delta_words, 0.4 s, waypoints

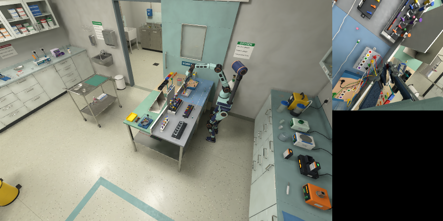R 288 1233 1973, -32 95 8, -86 -25 -44, 10. Base. Camera 2427, -1 69 73, 100 2 0

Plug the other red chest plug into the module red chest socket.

R right 6 down 104 away 46 tipaway 18 ccw 12 tipleft 4 close 10 B500500500
